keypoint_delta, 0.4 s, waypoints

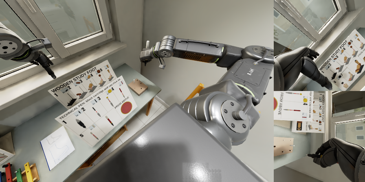R 57 372 492, 12 81 57, -99 3 16, 7, tips 15 29 104, 18 50 105, 4 47 104, -8 28 87, -14 28 74. L -362 268 295, 0 100 0, 59 0 -81, 81, tips 13 10 103, 18 -89 104, 3 -90 105, -11 -90 102, -24 -88 86. Base. Head -36 55. Camera 710, 0 82 57, 100 0 0

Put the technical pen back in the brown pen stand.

R488658500492500501505499498t498510497i499494498m500498499r500498498l501500499 L500500500 B500500500
